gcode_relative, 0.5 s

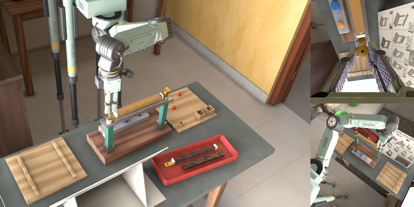R 691 -236 287, 0 0 -100, 99 -15 0, 25. Base. Camera 1525 -690 1166, -58 46 -67, 55 83 10

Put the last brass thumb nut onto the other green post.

G91 G1 X0.1 Y0.1 Z-12.4 A0.0 B0.0 C0.0 S20.2
